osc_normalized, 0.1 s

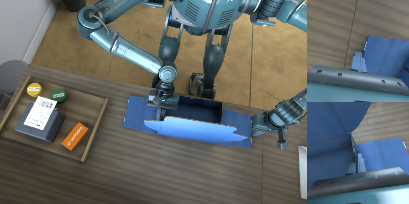R 526 -106 22, 65 1 -76, 2 -100 0, 2. L 495 278 13, 10 0 -99, 2 -100 0, 0. Base. Camera 758 -103 828, -35 -5 -93, -19 98 2

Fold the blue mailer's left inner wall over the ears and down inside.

[-0.002, 0.003, -0.013, 0.000, 0.000, 0.000, 1.00, -0.020, -0.017, 0.006, 0.000, 0.000, 0.014, 1.00, 0.000, 0.000, 0.000]
